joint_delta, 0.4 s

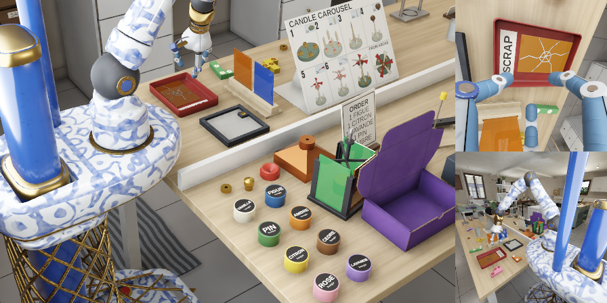R joints 0 34 33 113 -9 30 -34, 442 254 137, 1 27 -96, 38 89 25, 54, tips 0 -35 147, 30 17 147, -30 18 147. Torso joints 584. Base. Camera -476 -1129 1043, 49 64 -60, 80 -60 2

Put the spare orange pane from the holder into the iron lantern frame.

R408516382327530662737501t500500500i500500500m500499500 B500500500
